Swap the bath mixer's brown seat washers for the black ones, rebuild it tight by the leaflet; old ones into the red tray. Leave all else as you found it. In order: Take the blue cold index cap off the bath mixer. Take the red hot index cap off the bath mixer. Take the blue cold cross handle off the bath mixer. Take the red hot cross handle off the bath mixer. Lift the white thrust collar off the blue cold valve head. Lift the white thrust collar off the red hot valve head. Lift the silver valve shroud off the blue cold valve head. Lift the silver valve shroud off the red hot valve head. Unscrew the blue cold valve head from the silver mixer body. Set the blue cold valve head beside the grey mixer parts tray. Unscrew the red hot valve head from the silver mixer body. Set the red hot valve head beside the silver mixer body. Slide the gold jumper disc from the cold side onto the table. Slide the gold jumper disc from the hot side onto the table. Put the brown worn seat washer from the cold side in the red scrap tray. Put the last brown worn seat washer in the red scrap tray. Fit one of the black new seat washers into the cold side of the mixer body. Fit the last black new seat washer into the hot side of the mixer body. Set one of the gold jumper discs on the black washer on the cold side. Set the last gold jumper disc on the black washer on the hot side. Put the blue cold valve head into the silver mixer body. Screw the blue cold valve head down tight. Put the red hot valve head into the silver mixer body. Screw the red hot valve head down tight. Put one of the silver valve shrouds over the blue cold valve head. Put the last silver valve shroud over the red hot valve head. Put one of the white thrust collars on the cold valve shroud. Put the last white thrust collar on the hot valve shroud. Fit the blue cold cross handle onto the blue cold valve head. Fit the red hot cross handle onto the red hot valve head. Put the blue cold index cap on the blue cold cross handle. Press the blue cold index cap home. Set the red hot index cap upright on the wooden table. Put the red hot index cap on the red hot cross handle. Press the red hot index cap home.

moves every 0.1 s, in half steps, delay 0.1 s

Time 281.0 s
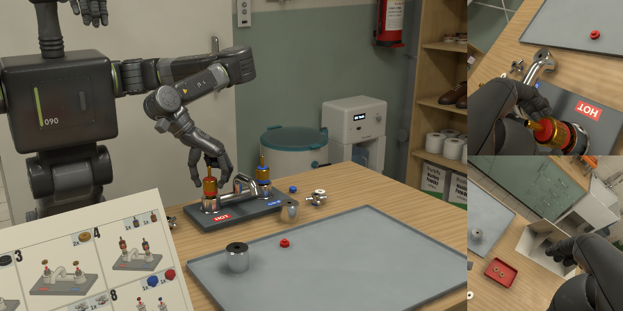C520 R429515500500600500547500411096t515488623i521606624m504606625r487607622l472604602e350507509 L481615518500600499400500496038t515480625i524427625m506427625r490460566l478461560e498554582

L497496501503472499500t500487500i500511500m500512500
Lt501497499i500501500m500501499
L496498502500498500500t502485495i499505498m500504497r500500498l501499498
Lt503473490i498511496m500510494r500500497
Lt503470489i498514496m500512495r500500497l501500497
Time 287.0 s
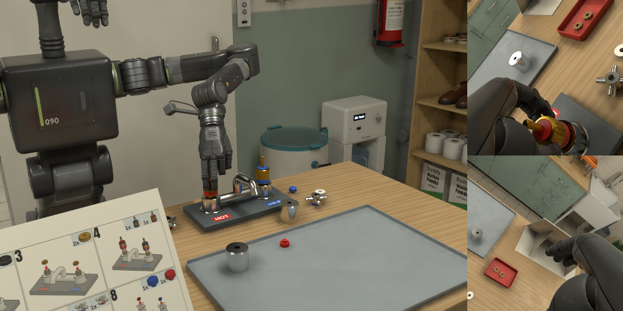C520 R429516499500600500546500411096t515488623i521606624m504606625r487607622l472604602e349507509 L481615518501600501498499600026t514473624i524432625m506432625r491459557l479459551e504557617

L493496503499578502500
L494496501501582503500e502522468
L493496503502592501500r500499499e502536449
L493496503502602501500
L493496503502610501500
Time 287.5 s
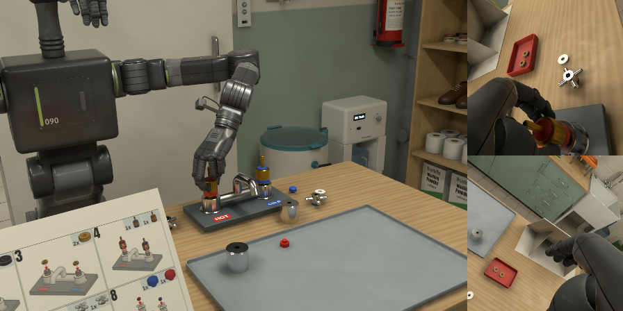C520 R429515500500600500546500411096t515488623i521606624m504606625r487607622l472604602e349507509 L481615518501600500565499576026t513473624i525433625m506433625r490458556l478458551e504562611

L493496503503608502500t504479493i498511497m500511496
L492496504503570502500t501492498i499504499m500504499
L492496504502518501500t499500500i500499500m500499500
L494496506502456501500t499500500i500498500m500498500
L497496505502412501500t501500500i500497500m500497500e510490576
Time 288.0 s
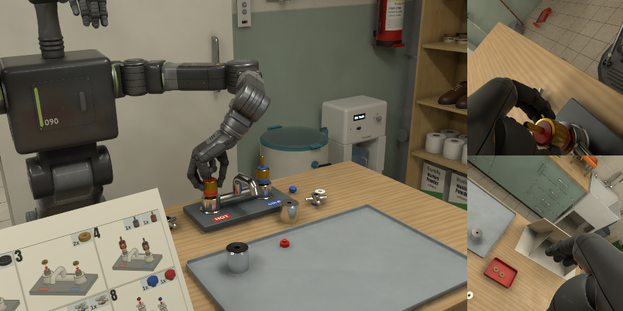C520 R429516499500600500546500411096t515488623i521606624m504606625r487607622l472604602e349507509 L481615518501600500598499520028t513476624i524433625m506433625r490457556l478458550e503565596

L498496503500394500500t502500500i500497500m500497500
L496496499499396502500t502504500i500495500m500496500r500501502l500501501
L497498498499404502500t501504500i500497500m500497500l500501503
L497498498499412502500t501502500r500501506l501502506
L496496499498416499500i499500500m500500499r500501504
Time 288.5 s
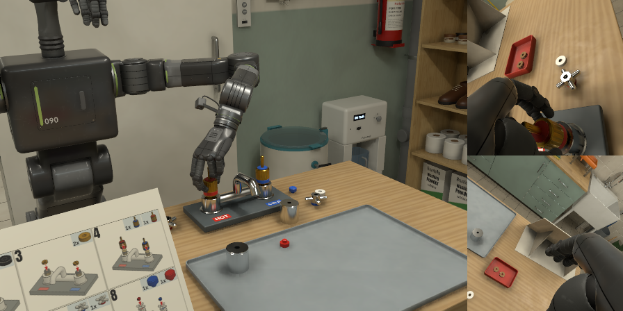C520 R429515500500600500547500411096t515488623i521606624m504606625r487607622l472604602e349506509 L481615519501600501552499585038t514479624i524427625m506426626r490458557l478459552e504563614

L496498502500418500500t501500500m500501500l500501502e498488513
Re506504499 L497496501500418500500r500502503l500500502
L498496499500416500500
L498498499498410499500r500500502
L498498499498402499500r500500502l500500502
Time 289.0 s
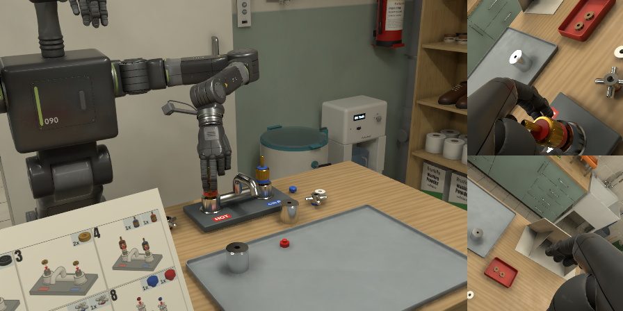C520 R429516500500600500546500411096t515488623i521606624m504606625r487607622l472604602e350507508 L480615519500600501481499598038t515480624i524427625m506426626r490461564l478461557e504561616

L498498499500396500500r500499502
L498498499501390498500e490492398
L497498501501386498500
L497498501501384498500e472490386
L496498499503386499500e463472392
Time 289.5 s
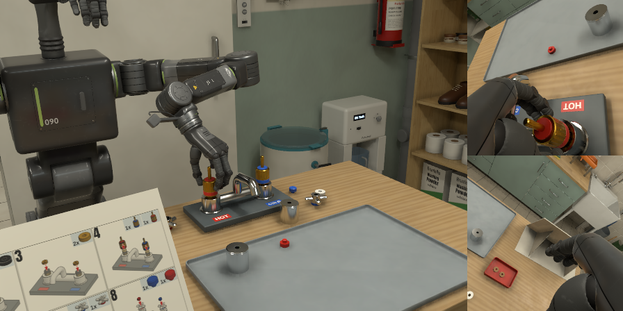C520 R429516500500600500546500411096t515488623i521606624m504606625r487607622l472604602e350507508 L481615519500600499410500544038t515480624i524427625m506427626r490460566l478461559e503560595

L496498502503388499500t500499500i500501500m500502499e457446405
L496496502503418499500t500493500i500506500m500508499e465446436
L499494502503458499500t500488500i500511500m500512500
L499498502502486501500t500489500i500506500m500511500e492484490
Lt501494498i499503499m500502498r500500499
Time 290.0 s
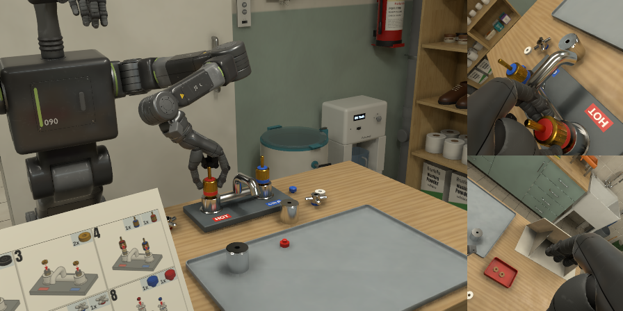C520 R429516499500600500546500411096t515488623i521606624m504606625r487607622l472604602e350507509 L481615518500600500405500468028t515475625i524431626m506433626r490460566l478461559e495550576

Lt503481493i498507497m499506495r500500497l501500498
Lt504470488i498513495m499512493
Lr500500497l501499497
L497496501500516500500t503471490i498516496m500514495r500500497e501488510
L499496502500560500500t503472490r500500497l500500498e510476535
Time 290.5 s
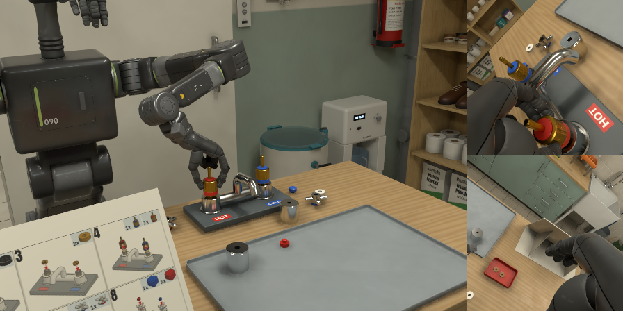C520 R429516499500600500546500411096t515488623i521606624m504606625r487607622l472604602e350507508 L480616518500600500406500467026t515473624i524431625m506433624r490460563l479460557e495550575

L499496502500598500500r500500497l500500498
L497496501500614500500
L497496501500616500500r500499497l500499498
L496498499500616500500
L494498501499614502500l500499498e520520611
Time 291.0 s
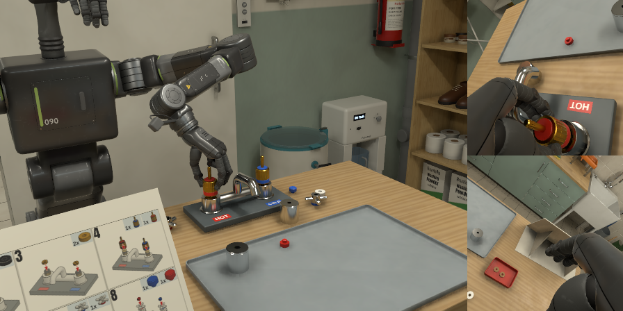C520 R429515500500600500547500411096t515488623i521606624m504606625r487607622l472604602e350507508 L481615519500600501410500543026t515473624i523431625m506433625r490460559l479460554e501549593

L494496501499608502500r499499499l500499498
L492496502499598502500
L492498502499590502500
L492498502499584502500r500499499
L492498502502578501500
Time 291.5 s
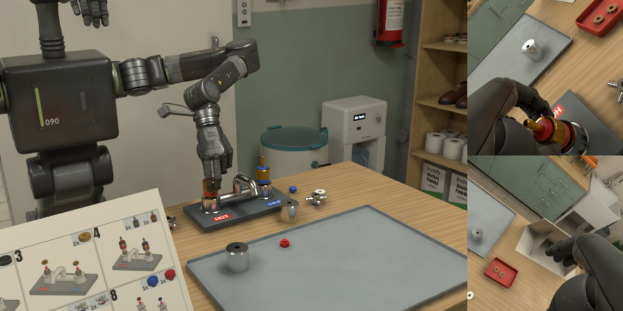C520 R429516499500600500546500411096t515488623i521606624m504606625r487607622l472604602e350507508 L481616518501600500480500598026t514473624i523431625m506433625r490458557l478458551e504554615

L492498502502576501500
L493498503502574501500
L492496502501576503500
Re504500501 L492496502502586501500e505532460
L491498503503598502500
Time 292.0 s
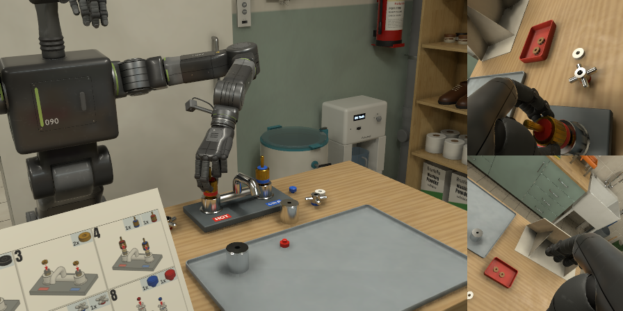C520 R429516499500600500546500411096t515488623i521606624m504606625r487607622l472604602e350507508 L481616518501600499546500589026t514473624i523431625m506433625r490458556l478458551e504557615

L491498503503606502500
L491496503503612502500t504473490i499515496m500513495r500499500
L492496504503586502500t502486497i500507499m500506498
Lt501500500i500499500m499500500r500501500
L493496507502480501500t500501500m500499500r500501500
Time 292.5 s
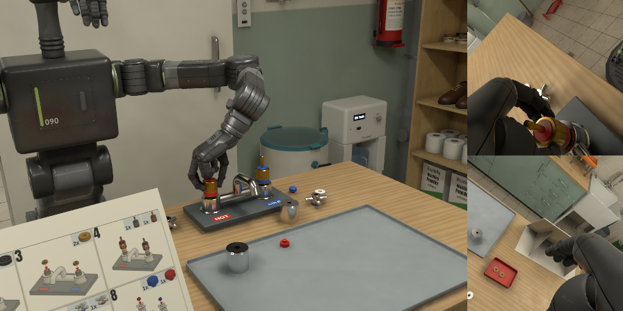C520 R429516499500600500546500411096t515488623i521606624m504606625r487607622l472604602e350507508 L481616518501600499597500522027t514474624i524432625m506433625r490457556l478458551e503563597

L494498506503426499500i499498500m500498500
L494498506502400501500t501500500i500497500m500497500e510492580
L496498502502394501500t501501500i500496500m500497500e505482580
L496496499501400503500t501504500m500496500r500502502l500500502
L494496498499410502500i500499500m501497500r500501506l500501503e499482549
